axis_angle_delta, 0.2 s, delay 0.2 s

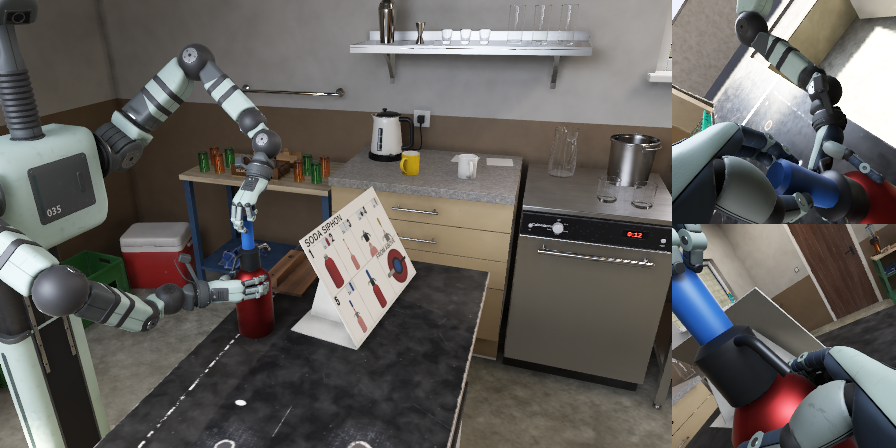R 446 207 159, 0 99 -14, 100 0 -1, 74, tips 14 -1 105, 19 81 106, 5 89 105, -9 91 102. L 447 215 294, -1 -1 -100, -2 100 -1, 22, tips 12 -22 104, 20 -57 105, 5 -56 105, -9 -36 47. Base. Camera 1128 -721 788, -39 83 -40, 91 42 -2

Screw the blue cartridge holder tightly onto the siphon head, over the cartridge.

right position: 0.0 0.0 -0.6; rotation: -0.97 -0.25 0.01 0.6; gripper: 5.9; thumb: -0.9 3.4 -0.3; index: -0.3 -1.2 0.1; middle: 0.0 -1.1 0.1; ring: 0.2 -1.0 0.2
left position: 0.2 0.0 -0.1; rotation: -0.01 0.00 -1.00 21.6; gripper: 0.8; thumb: 0.2 -2.0 -0.6; index: -0.1 0.9 -0.3; middle: 0.0 0.9 -0.3; ring: 0.0 0.0 0.0
base: 0.0 0.0 0.0
